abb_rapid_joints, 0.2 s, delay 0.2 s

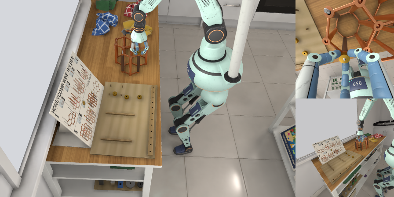R joints 11 15 122 3 36 132, 376 -72 167, -1 1 -100, -82 -57 0, 22, tips 0 -19 145, 16 7 145, -17 12 147. Torso joints 268. Base. Camera 570 1184 1189, -14 -65 -75, -99 15 6
MoveAbsJ [10.8,15.4,121.5,3.4,35.6,132.1], vmax, fine, tool0;
g_MoveTo 22.5;
Set_thumb [0.0,-18.7,145.2];
Set_index [16.4,6.6,145.1];
Set_middle [-17.3,12.3,146.6];
Set_torso [267.7];
Set_base [0.0,0.0,0.0];

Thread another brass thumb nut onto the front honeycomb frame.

MoveAbsJ [10.5,13.4,120.8,3.1,38.4,131.3], vmax, fine, tool0;
g_MoveTo 37.7;
Set_thumb [0.0,-26.7,146.2];
Set_index [23.1,13.6,146.0];
Set_middle [-24.3,14.3,146.6];
